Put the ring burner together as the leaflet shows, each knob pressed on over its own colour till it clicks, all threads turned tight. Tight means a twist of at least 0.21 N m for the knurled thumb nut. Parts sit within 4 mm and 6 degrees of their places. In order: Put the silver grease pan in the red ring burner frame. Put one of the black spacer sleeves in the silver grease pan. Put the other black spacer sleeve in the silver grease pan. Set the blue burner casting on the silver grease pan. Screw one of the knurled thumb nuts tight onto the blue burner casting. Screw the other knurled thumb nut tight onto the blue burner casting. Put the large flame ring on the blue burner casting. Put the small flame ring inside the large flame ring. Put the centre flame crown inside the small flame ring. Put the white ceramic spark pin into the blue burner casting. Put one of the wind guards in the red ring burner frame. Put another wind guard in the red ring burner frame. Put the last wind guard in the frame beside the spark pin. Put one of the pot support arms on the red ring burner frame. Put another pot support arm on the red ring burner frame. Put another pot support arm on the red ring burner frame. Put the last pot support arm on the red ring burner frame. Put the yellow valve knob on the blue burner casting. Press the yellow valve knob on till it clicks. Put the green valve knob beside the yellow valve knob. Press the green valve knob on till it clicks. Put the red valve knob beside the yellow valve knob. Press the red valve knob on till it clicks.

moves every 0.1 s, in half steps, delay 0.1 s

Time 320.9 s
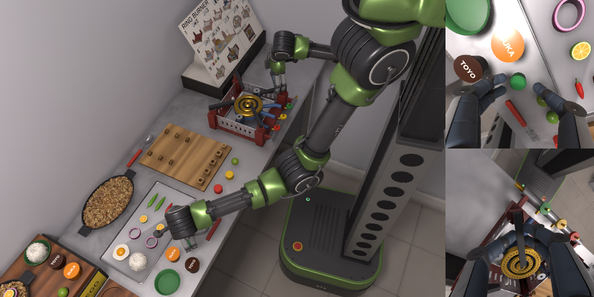C554 R536763508504599486528485405005t500488645i512511646m488511646e624716494 L452784363502600496453505588043t500531645i512470647m488470647e540713379

hold
Rt500520490i500480491m500481490
Rt500507497i500493497m500493497
Rt500499500i500501500m500501500
R503496501t500498500i500502500m500502500
R503484501t500497500i500503500m500503500
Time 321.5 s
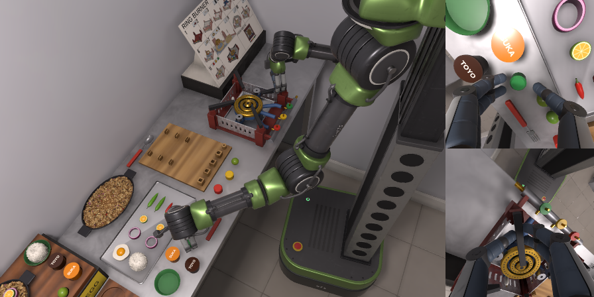C554 R536763508504599486528485405009t500486645i512512647m488512646e624716494 L452784363502600496453505588043t500531645i512470647m488470647e540713379

R502464499t500497500i500504500m500504500
R495430489t500488500i500513500m500512500
R487408473502498499500t500485500i500516500m500515500
R464422439503496501500m500513500
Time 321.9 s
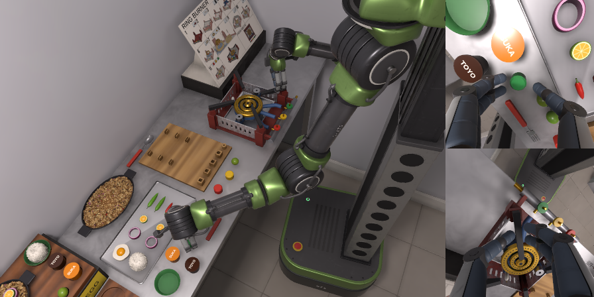C554 R536758507504599486528485405018t500482645i512517647m488517646e624716494 L452784363502600496453505588043t500531645i512470647m488470647e540713379

R443456404503494501500t500493500
R426494377503492503500
R419520365503490503500
R414534360503490503500
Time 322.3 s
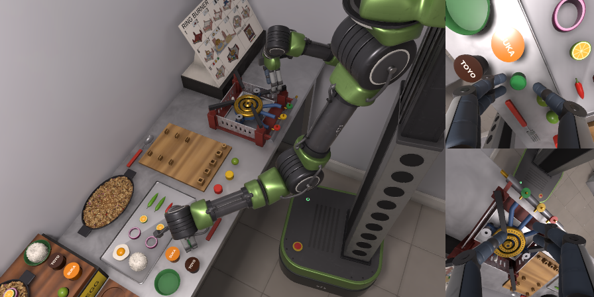C554 R526750493504599488531488406043t500469645i512530647m488529646e609718497 L452784363502600495453505588043t500531645i512470647m488470647e540713379

R414540358503488503500
R414540358503488503500
R414540358503488503500
R414540358503490503500
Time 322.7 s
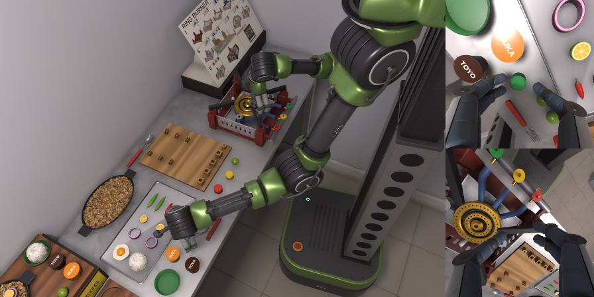C554 R512756470503600491537491408043t500469645i512530647m488530646e593718491 L452784363502600495453505588043t500531645i512470647m488470647e540713379

R414542358503490503500
R412542359503490503500
R413542361503490503500
R418552369502490504500
